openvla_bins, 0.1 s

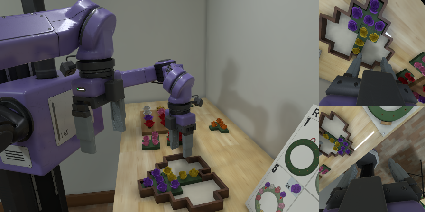R -110 59 488, 5 95 31, -40 30 -87, 94. L 67 133 754, 6 95 29, -52 -22 82, 57. Base. Camera 1208, -5 -95 -30

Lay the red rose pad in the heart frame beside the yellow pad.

128 128 128 128 128 128 255 127 121 150 126 101 119 179 128 128 128
